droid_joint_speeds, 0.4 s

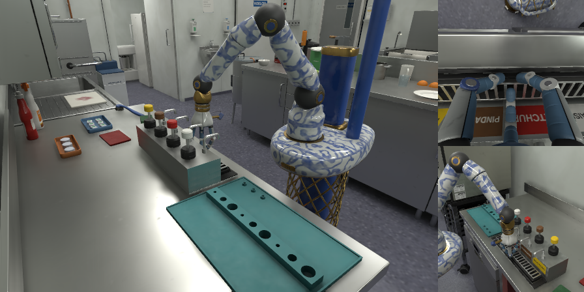R joints 12 34 -41 116 41 42 -129, 368 -284 942, 9 3 -100, 65 76 8, 25, tips 0 -21 146, 17 10 146, -18 10 146. Torso joints 586. Base. Camera 1046 482 1429, -64 -63 -43, -70 72 -1

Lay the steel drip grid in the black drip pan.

[0.02, -0.08, 0.03, 0.12, 0.08, -0.15, -0.08, 0.78, 0.000, 0.003, 0.000, 0.000, 0.000, 0.000, -0.003, 0.002, 0.001, 0.000, 0.000, 0.000, 0.000]
